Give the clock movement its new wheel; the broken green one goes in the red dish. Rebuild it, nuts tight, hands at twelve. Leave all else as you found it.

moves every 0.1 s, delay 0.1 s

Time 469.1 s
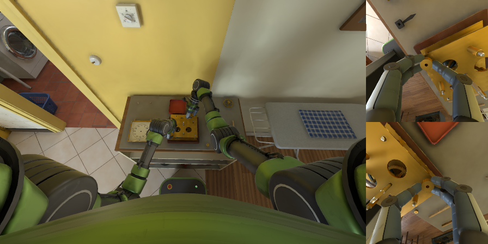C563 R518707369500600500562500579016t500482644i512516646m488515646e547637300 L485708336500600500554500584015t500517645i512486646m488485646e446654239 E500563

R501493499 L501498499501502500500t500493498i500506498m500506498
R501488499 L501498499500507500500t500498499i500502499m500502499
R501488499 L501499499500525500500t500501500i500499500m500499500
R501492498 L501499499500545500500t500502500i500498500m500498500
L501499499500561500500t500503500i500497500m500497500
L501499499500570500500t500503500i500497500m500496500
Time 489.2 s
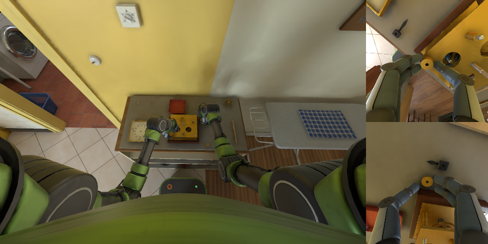C563 R538726373500600500530500405030t500476645i512523647m488523647e555651273 L484708335499600499587502550024t500522645i512481646m488481646e448654243 E500563

L501498500501575498500
L501498499500573498500t500496500i500504500m500504500
L501498499500568498500m500504500
L501498499500554499500t500496500i500505500m500504500
Lt500499500i500504500m500504500
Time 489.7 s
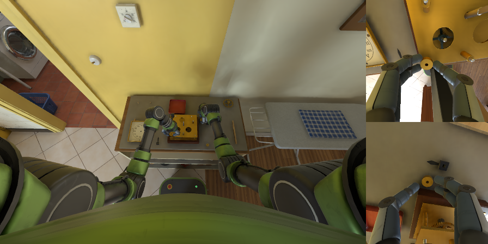C563 R538726373500600500530500405030t500476645i512523647m488523647e555651272 L485708335500600501591500459019t500519645i512483646m488482646e451654257 E500563

L500499499499504500500t500497499i500502499m500502499
L500499499499472500500t500493497i500504498m500505498
L500499499500448500500t500490496i500506497m500507497
L500499499500433500500
L500499499501428500500i500506498m500508498
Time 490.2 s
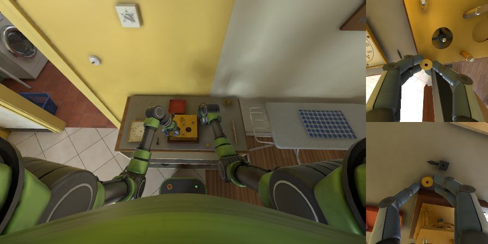C563 R538726373500600500530500405030t500476645i512523647m488523647e555651272 L485708335499600500599501490016t500517644i512485646m488484646e450654252 E500563

L500499500501426500500
L500499500501428499500m500507498
L500499500501432499500
L500498500502445499500
L501496500502465500500
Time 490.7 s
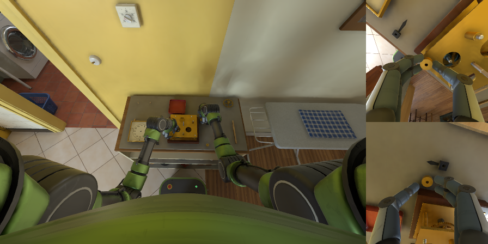C563 R538726373500600500530500405030t500476645i512523647m488523647e555651273 L484708336499600498571502570015t500517644i512485646m488484646e447654242 E500563

hold
hold
L500498499
hold
hold
hold
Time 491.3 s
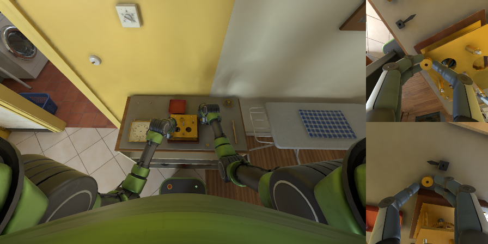C563 R538726373500600500530500405030t500476645i512523647m488523647e555651273 L485707336500600500554501584015t500517644i512485646m488484646e446654240 E500563

L500493499
L500488499
L500488499
L500492499
hold
hold
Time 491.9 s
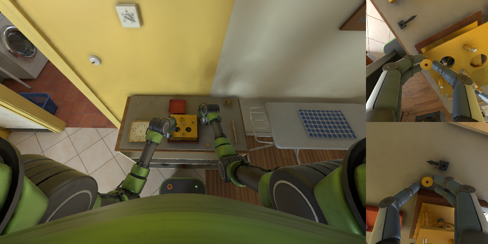C563 R538726373500600500530500405030t500476645i512523647m488523647e555651273 L485704336499600500554500584015t500517644i512485646m488484646e446654240 E500563

hold
L493498495500497500500
L485499491500494500500
L472508484500491500500
L461520478500490500500
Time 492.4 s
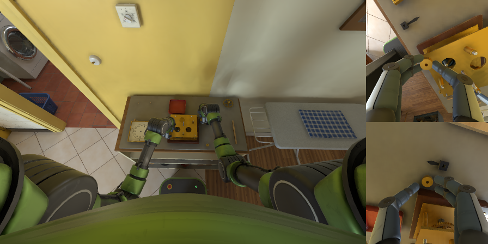C563 R538726373500600500530500405030t500476645i512523647m488523647e555651273 L481704334500600500550501586015t500517644i512485646m488484646e445654236 E500563

L457534476501488500500
L459545476500488500500
L469549482500491500500
L481547488
L491538494
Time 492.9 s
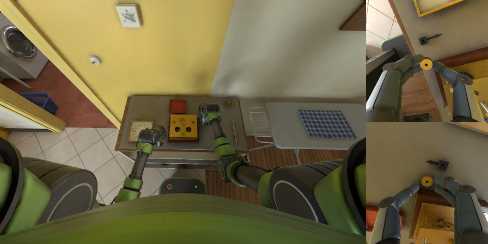C563 R538726373500600500530500405030t500476645i512523647m488523647e555651273 L467720326500600499538500592015t500517644i512485646m488484646e445652226 E500563

L496529497
L499521498
L499517498t500494499i500504499m500506498
L500511499t500498500i500501500m500502500
Lt500501500i500499500m500499500
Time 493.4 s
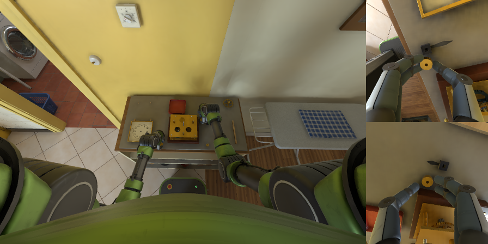C563 R538726373500600500530500405030t500476645i512523647m488523647e555651273 L466730326500600499538501593016t500518645i512485646m488484646e445652227 E500563

Lt500502500i500498500m500498500
L500498499t500503500i500497500m500497500
Lt500503500i500497500m500497500
hold
L500499499i500496500m500497500
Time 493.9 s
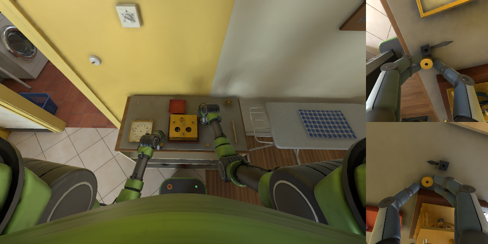C563 R538726373500600500530500405030t500476645i512523647m488523647e555651273 L466730326500600500538500593024t500522645i512481646m488480647e445652227 E500563

Lt500501500m500497500
Lt500501500i500497500
Lt500502501
R500497499
R500483499
R500467498 L500497499
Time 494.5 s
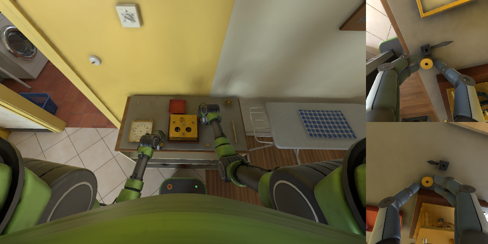C563 R538725373500600500530500405030t500476645i512523647m488523647e555651273 L466730326500600500538500593029t500524646i512478646m488477647e445652227 E500563

R498449496 L500485499
R496439491500499500500t500496500i500504500m500504500 L501469499
R492442484500489500500t500490500i500511500m500510500 L502451502
R488453477500476500500i500510500 L505439506500502500500t500504500i500495501m500496500
R484466470500464500500 L511439515500510500500t500512500i500487501m500487500
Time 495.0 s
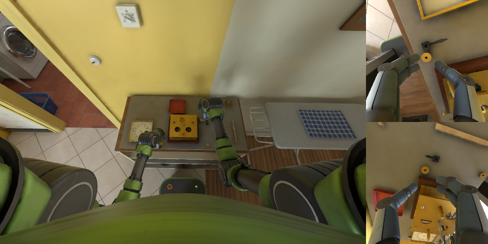C563 R536704369500600500539500408045t500468646i512531647m488530647e556652268 L466717327500600500538500592031t500525646i512477646m488477647e445652226 E500563

R480477464500457500500 L517447525500521500500t500520500i500480500m500480500
R477483459500453500500 L524460536500533500500t500518500i500482500m500482500
R475488456499452500500 L529470545500541500500
R474491455499452500500 L533477551500546500500
R475495455499454500500 L536481554500547500500
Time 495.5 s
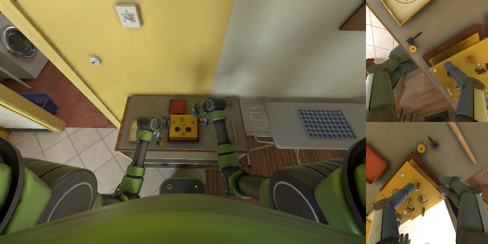C563 R528697354501600500585499447050t500466645i512533647m488533647e557654260 L475701341499600500572501569073t500546646i512456647m488456647e448655244 E500563

R480501464499461501500 L537485556500546499500
R486505474499470501500 L536488554500543499500
R492506486499482501500 L529495543500536499500
L520501529501528499500
L511503515501517499500
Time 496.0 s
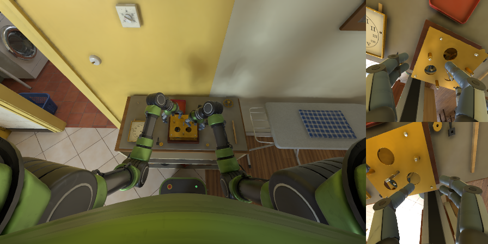C563 R522698344500600500599500484050t500466645i512533647m488533647e557654257 L488698360499600500598501520074t500546646i512455647m488456647e454651271 E500563

R499500498500499500500
hold
L500500499500501500500
hold
hold
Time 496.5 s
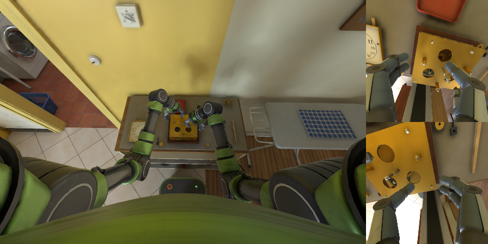C563 R522699344500600500599500485050t500466645i512533647m488533647e557654257 L489699362500600500599500513074t500546646i512455647m488456647e454650275 E500563

hold
L500499499
hold
hold
L500499499
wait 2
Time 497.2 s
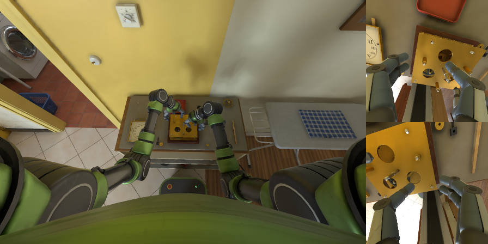C563 R522699344500600499599500485050t500466645i512533647m488533647e557654257 L489699362500600500599500513074t500546646i512455647m488456647e454650275 E500563

R501509498 L500508499
R501519496 L500518499
R501529496 L500528499
R501534497 L500533499
R501531498 L500530499
R501524498501500501500t500504500i500495500m500495500 L500524499t500497500i500504500m500504500
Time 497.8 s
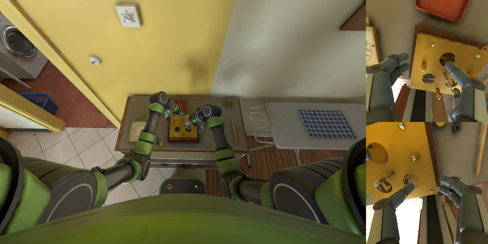C563 R522706343500600499599500485050t500466645i512533647m488533647e557654256 L489706362500600500599500513074t500546646i512455647m488456647e454650275 E500563

R500514499501499501500t500505500m500494500 L500514499t500496500m500505500
Rt500505500i500494500 Lt500496500i500504500
Rt500505500i500494500m500495500 Lt500496500i500505500m500505500
R500500499500500500500t500501499i500498499m500498499 Lt500496500i500505500
Rt500505499i500497499m500495499 Lt500499500i500500499m500501500
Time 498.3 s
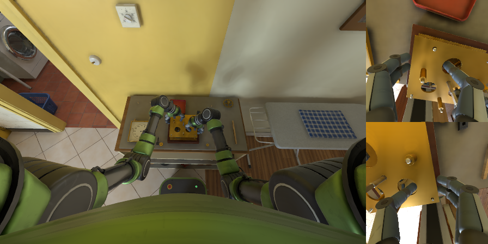C563 R522712343500600500599500485039t500471646i512527647m488528647e557654256 L489712362500600500599500513065t500542646i512460647m488459647e454650275 E500563

Rt500509497i500494498m500491497 Lt500497499i500501499m500503499
Rt500513497i500491498m500488497 Lt500492498i500505499m500507499
Rt500511497 Lt500487498i500510499m500511499
R500497499t500512497i500491498m500487497 L500498499t500488498m500511499
R500496499 L500496499t500485498i500511499m500515498
R499494499 L500494499t500486498
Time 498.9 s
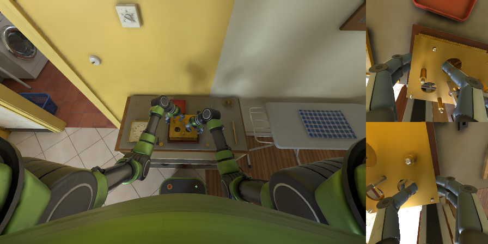C563 R522712343500600500599500485034t500474645i512524646m488526646e557654256 L489712362500600500599500513058t500538645i512464646m488461646e454650275 E500563

R499490499 L500490499t500487498i500510499m500514498
R499481499 L500481498t500488499i500509499m500512499
R500471498 L500471498t500490499i500508499m500511499
R500463498 L500462499i500507499
R500458499 L500459499t500491499
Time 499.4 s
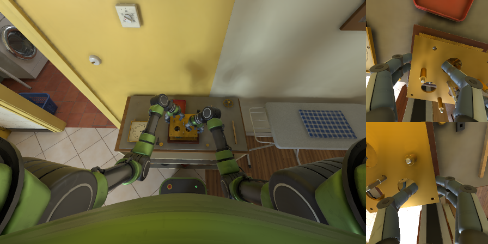C563 R522707343500600500599500485034t500474645i512524646m488526647e557654255 L489707361500600500599500513058t500538645i512464647m488461647e454650274 E500563

R500459499 L500458499m500511499
R500463499 L500463499
R500474499 L500473499
hold
hold
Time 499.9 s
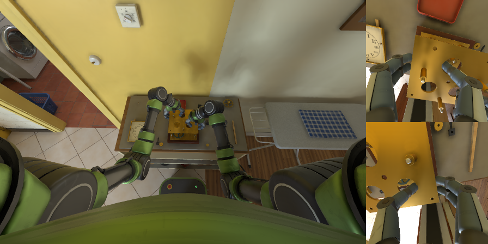C563 R522693343500600500599500485034t500474645i512524646m488526647e557654257 L489693361500600500599500513058t500538646i512464647m488461647e454650275 E500563

hold
hold
R514498497500501500500 L515498497500501500500
R530498495500502500500 L531498496
R549498492501503500500 L551497494500502500500
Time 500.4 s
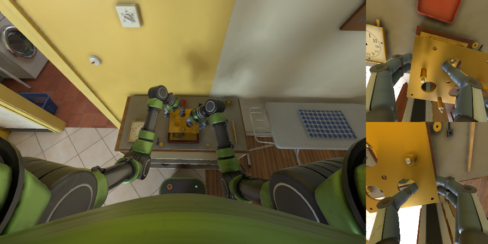C563 R524693343500600500599500485034t500474645i512523646m488526647e557654257 L491692361500600500599500512058t500538646i512464647m488461647e455650275 E500563

R561498490501503501500 L563497493500502500500
R569499489 L571498492500502500500
R572500489500502500500 L573499491501502500500
R572504489500502500500 L573503491
R571507490 L573506491
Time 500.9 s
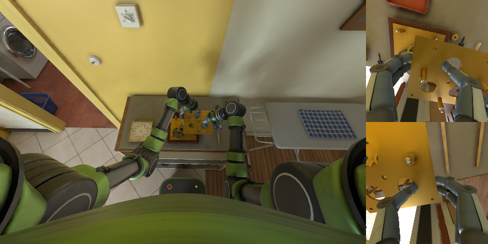C563 R551693339499600500598501482034t500474645i512523646m488526647e559654251 L519693359499600500600501509058t500538646i512464647m488461647e464647280 E500563

R571510491 L572509491
R572511492500499499500 L571511490500499499500
R571514493500497499500 L569514489500497499500
R569519495500495499500 L566518488500495499500
R564529498500492499500 L558528487500491499500
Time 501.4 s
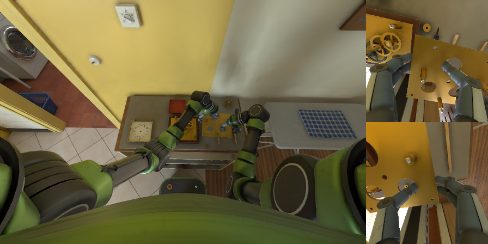C563 R577698337499600501598502483034t500474645i512524646m488526647e561654253 L544698356499600500599501510058t500538646i512464647m488461647e475642284 E500563

R555539501500488499500 L548538486501487500500
R541550505500485500500 L533550486501485500500
R527556507500484500500 L519556487501484499500
R514553506500486500500 L507553490501487499500
R505545504500490499500 L501545493501490499500
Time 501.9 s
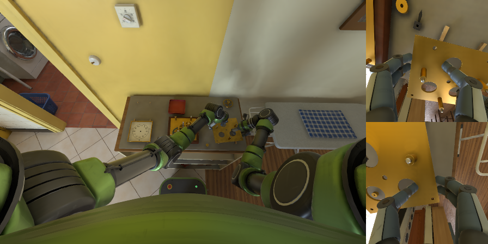C563 R596718339498600500600502501034t500475645i512524646m488526647e569652265 L560718351499600500596501528058t500538646i512464647m488461647e486636286 E500563

R500533502500494499500 L498532495t500491499
R499523501 L498523496500496499500
R499516501501498500500 L498516497500497499500
R499514501501498500500t500509498i500493498m500490498 L498514497t500494499i500505499m500508499
R499510500t500503499i500498499m500497499 L498509498500498500500t500498500i500502500m500503500
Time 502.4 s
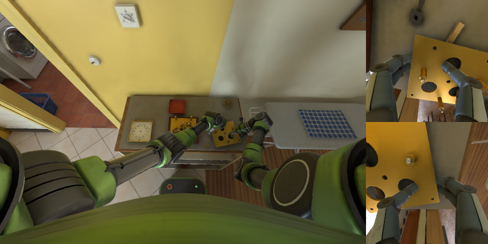C563 R597729340499600500600501507034t500475645i512524646m488527647e572651269 L560728350499600500594501534058t500538646i512464647m488461647e490633289 E500563

Rt500499500i500501500m500501500 Lt500501500i500499500m500499500
Rt500498500i500502500m500502500 Lt500502500i500498500m500498500
Rt500497500i500503500m500503500 Lt500503500i500497500m500497500
R499499499t500496500i500504500m500505500 L498499499t500504500i500496500m500496500
R499498499t500494500i500507500m500507500 L499498499t500506500i500493500m500495500
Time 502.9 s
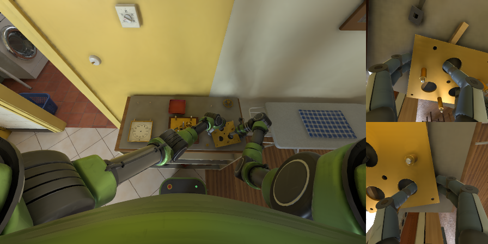C563 R597731340499600500600501508040t500471645i512527646m488529646e572650270 L561730350499600500594501535065t500541646i512461647m488458647e492631291 E500563

Rm500507500 Lm500497500
hold
Rm500501500
Rm500499500
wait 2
Rm500499500
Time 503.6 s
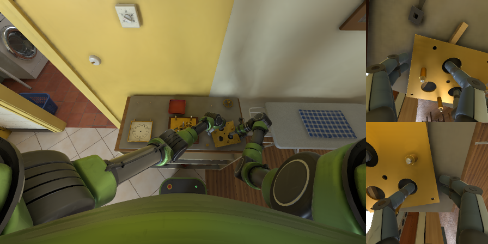C563 R597730340499600500600501508050t500466645i512533646m488534647e572651270 L560730350499600499594501535073t500546646i512455647m488455647e492631291 E500563

hold
L498497498
hold
hold
L498498499
R498499499
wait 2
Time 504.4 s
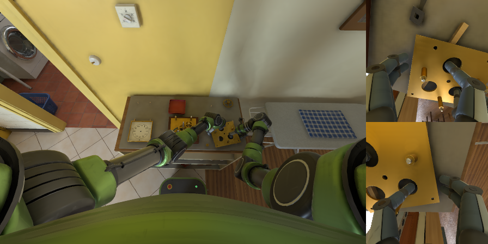C563 R597730340499600500600501508050t500466645i512533646m488534647e572651270 L560730350499600499594501535073t500546646i512455647m488455647e491632290 E500563

L499484499
L498467499t500496500i500504500m500503500
L491447498t500488500i500512500m500511500
R499496499t500503500i500496500m500496500 L481436498i500512500
R499486499t500511500i500488500m500488500 L464437498501501500500t500488500i500512500m500512500
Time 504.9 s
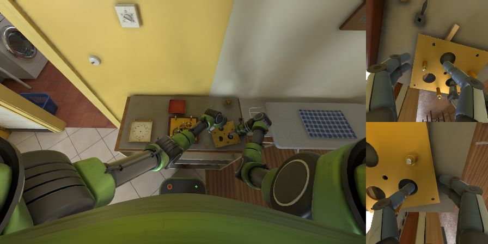C563 R596730340499600500600501508049t500467645i512532646m488533647e572651270 L558717350500600500594500535056t500537646i512464647m488463647e484639284 E500563

R497474499m500488500 L448444498500503500500t500488500i500512500m500512500
R486466502500502499500t500511500i500490500m500489500 L435455498500504500500t500488500i500512500m500513500
R471463505500503500500t500503499i500498499m500497499 L427463498i500508500
R453460509500504500500t500506499i500495499m500495499 L423469497500504500500t500495499i500504499m500504499
R439457512500505500500t500500501i500499500m500499500 L421472497500504501500t500497500i500503500m500504500
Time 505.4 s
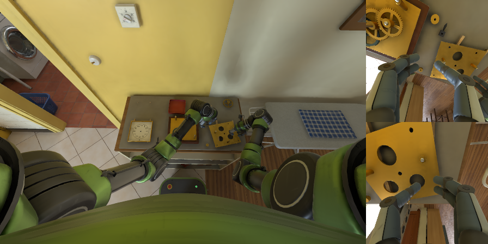C563 R590718342499600500600501506024t500479644i512520646m488520646e568652266 L535699350500600501595500532028t500523646i512478647m488477647e468648274 E500563

R430454514500505500500t500505499i500496499m500495499 L421473497499504501500t500496499i500503499m500504499
R426454514500506500500t500500501i500499501m500499501 L422473498499504501500t500492497i500506498m500508498
R425453514500506500500t500503499i500498500m500498500 L422473498499504500500t500498500i500501500m500502500
R425454514500506501500t500498501i500501501m500501501 L422473498500504500500t500495499i500504500m500504499
R425453514500506501500 L421473498500504500500t500502501i500499501m500500501
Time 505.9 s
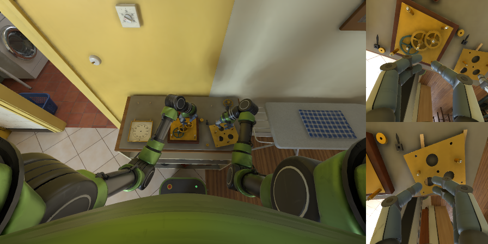C563 R565702347500600500600500499019t500482645i512518646m488518646e563653263 L508689349500600500596500527018t500517644i512482646m488483646e458652268 E500563

R425453514500506501500 L422472498500504501500t500503501m500499501
R424453515500507501500 L422472498500504501500i500499501m500498501
R425453515500507501500 L422473498499504501500
R425454514500507501500 L422474498499504500500
R427455514500506500500 L425474499499504500500
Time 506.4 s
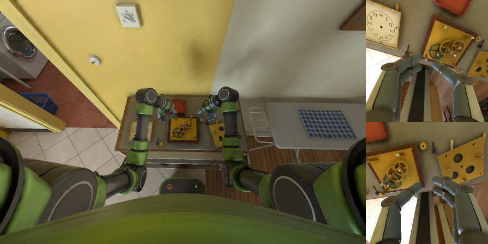C563 R535684354500600500599500490021t500480645i512518646m488518647e558652268 L478678349500600500598500522020t500520645i512481647m488482647e451653264 E500563

R436460512500505500500 L435477499
R448467509500504501500 L448481499500503501500
R467479505 L467488499
L483493499
R495495500
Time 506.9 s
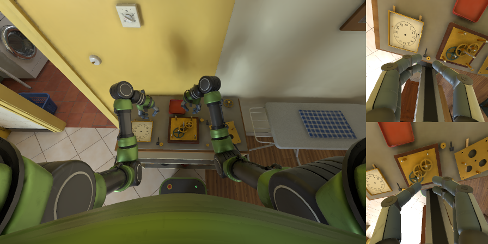C563 R514670358500600500599500484021t500480645i512519646m488518647e551649278 L456670348500600500598500518021t500520645i512482647m488482647e447652267 E500563

hold
hold
hold
L500500499
hold
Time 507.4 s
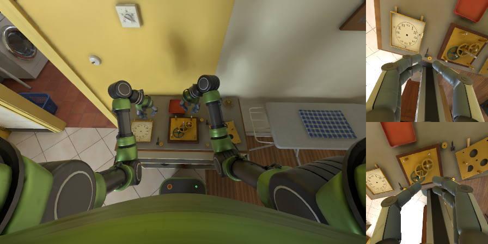C563 R513670358499600500599500484021t500480645i512519646m488518647e551649278 L455670348500600500598500518021t500520645i512482647m488482647e446652268 E500563

R501500499 L501500499
R502500499 L502501499
hold
hold
hold
hold
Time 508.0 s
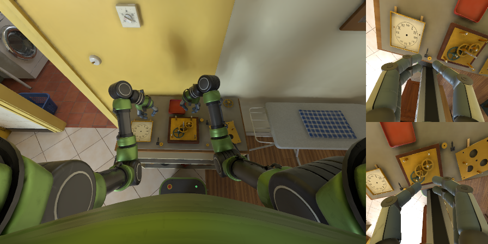C563 R513670358499600500599500484021t500480645i512519646m488518647e551649278 L455671348500600500598500518021t500520645i512482647m488482647e446652268 E500563

R500502498 L500501498
R500508498e500508500 L500507498e500508501
R500516498e500517500 L500516499e500517501
R501525499e500525500 L500525499e500525501
R501532499e500528499 L500532499e500528499
R501533500e500529499 L500533499e500528499
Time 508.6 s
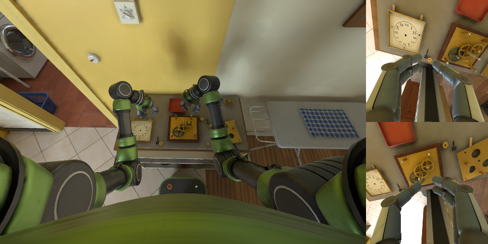C563 R513671358499600500599501484021t500480645i512519646m488518647e551649278 L455671348500600500598500518021t500520645i512482647m488482647e446652267 E500563

R500530499e500528500 L501530499e500528500
R500528499e500528500 L501528499e500528501
R500527499e500528501 L501527499e500528501
R500526499e499528501 L500526499e500528502
R501521499e499527503 L500521499e499528504
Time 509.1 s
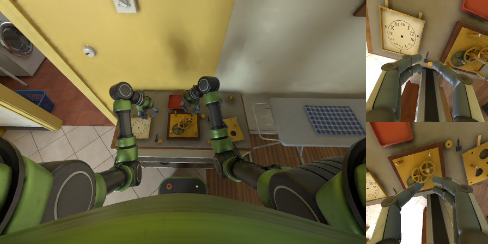C563 R513672358499600500599500484021t500480645i512519646m488518647e551649277 L455672348500600500598500518021t500520645i512482647m488482647e446652267 E500563

R501513499e499519503 L500513499e499520504
hold
hold
hold
hold
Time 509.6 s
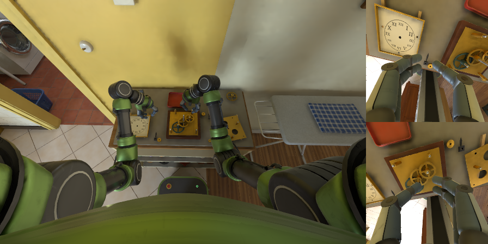C563 R513670358499600500599500484021t500480645i512519646m488518647e551649278 L455670348500600500598500518021t500520645i512482647m488482647e446652268 E500563

hold
R500500499
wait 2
R500513499
R500527499
R500541499500501499500
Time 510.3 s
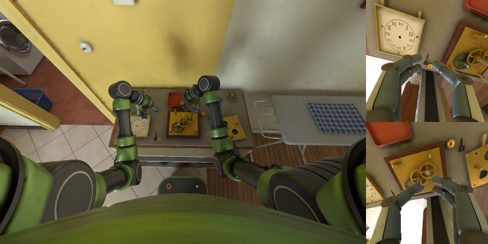C563 R513672358499600500599500484021t500480645i512519646m488518647e551649278 L455671348500600500598500518021t500520645i512482647m488482647e446652268 E500563

R500546499
R500542499
R500536499501500500500
R500527499
R500520499t500504500i500496500m500495500
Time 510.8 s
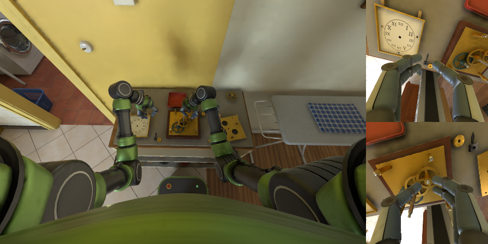C563 R513688358500600500599500483021t500480645i512519646m488518647e552650273 L455671348500600500598500518021t500520645i512482647m488482647e446652268 E500563

R500512498t500505500i500495500m500494500
R500506499t500505500i500495500m500494500
Rt500505500i500495500m500495500
Rt500501500i500499500m500499500
Rt500503499i500498499m500497499
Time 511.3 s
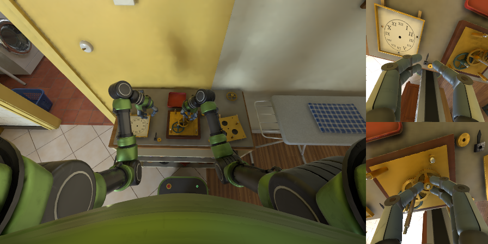C563 R513692358500600500599500483010t500486646i512514647m488512647e552651272 L455671348500600500598500518021t500520645i512482647m488482647e446652268 E500563

R500498499t500506497i500496498m500495497
R500486499i500495498m500494497
R500473499t500507497i500494498m500493497
R500464499t500506498m500494498
R500464499
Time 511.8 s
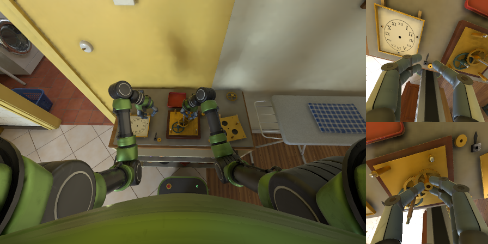C563 R513686358500600500599500483007t500487645i512512646m488511646e552650273 L455671348500600500598500518021t500520645i512482647m488482647e446652268 E500563

R501473499t500507498i500494498
R501484499
hold
Rm500494498
hold
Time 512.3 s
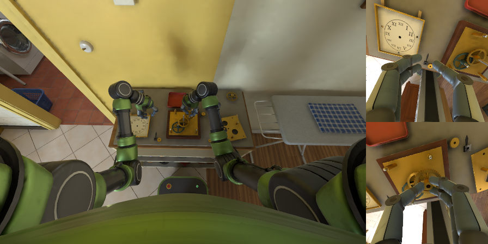C563 R513680358500600500599500483007t500488645i512512646m488511646e552650275 L455671348500600500598500518021t500520645i512482647m488482647e446652268 E500563

R500499499
R501499499 L503499499
R509498498 L516498500500502500500
R519498497500500499500 L533497501500504500500
R536506495 L552496503500506500500
R551516494 L566495503500507500500
